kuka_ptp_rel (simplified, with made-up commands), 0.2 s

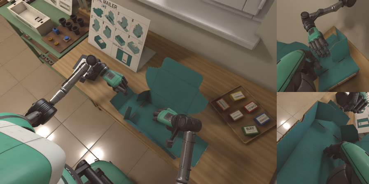R joints 44 24 -29 89 68 -87 -58, 520 -85 16, 5 2 -100, 2 100 2, 96, tips 16 -8 123, 21 106 124, 4 106 126, -13 107 122, -28 104 102. L joints 35 31 -10 85 95 -89 -73, 508 172 55, 4 -43 -90, -4 90 -43, 30, tips 16 -15 107, 16 -77 108, 6 -44 75, -10 -40 66, -21 -39 60. Torso joints 204. Base. Camera 257 -258 870, 33 39 -86, 66 -75 -9

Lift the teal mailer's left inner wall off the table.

R: PTP_REL {A1 0.01, A2 -0.03, A3 -0.06, A4 0.10, A5 -0.07, A6 -0.01, A7 0.13}
L: PTP_REL {A1 0.15, A2 -1.78, A3 1.14, A4 1.61, A5 2.31, A6 0.51, A7 2.06}
L: GRIP(27.9)
L: SET_thumb({thumb_x -0.4, thumb_y -0.9, thumb_z -0.6})
SET_base({forward 0.0, left 0.0, turn_left -0.05})
